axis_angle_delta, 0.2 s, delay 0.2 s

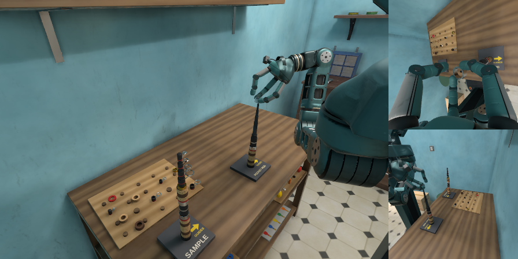R 374 -282 343, 48 49 -73, -62 -41 -67, 28, tips 0 -20 150, 20 12 152, -20 12 151. Base. Camera 110 446 625, 53 -69 -49, -80 -60 -3

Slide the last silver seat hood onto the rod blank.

position: 0.1 -0.1 -7.0; rotation: 0.11 0.99 0.00 0.5; gripper: 1.3; thumb: 0.0 0.0 0.0; index: -0.6 -0.4 -0.2; middle: 0.6 -0.3 -0.2
base: 0.0 0.0 0.0
